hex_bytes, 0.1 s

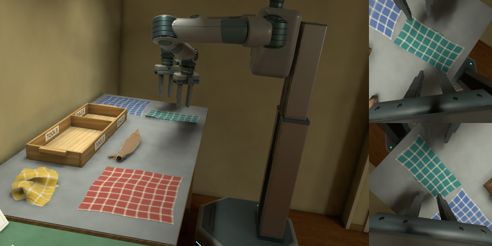R -55 504 1833, 3 100 -6, -86 -1 -52, 44. L 43 504 1683, -3 100 5, 86 0 52, 44. Base. Camera 604, 3 34 94, 99 -10 0

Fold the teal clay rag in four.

8227BE8307EA8148D4A8A82E7C58327F28238D6A83800800800
